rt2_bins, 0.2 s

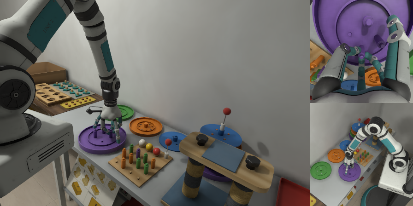R 503 2 54, 0 0 -100, 96 -27 0, 12, tips 0 -14 145, 89 -29 145, 9 12 145, -8 12 145, -89 -29 145. Base. Camera -172 -459 583, 86 31 -40, 37 -92 9

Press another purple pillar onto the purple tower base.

0 128 128 127 128 128 128 233 128 121 131 128 128 128 131 133 131 125 134 131 128 128 128 128 128 128
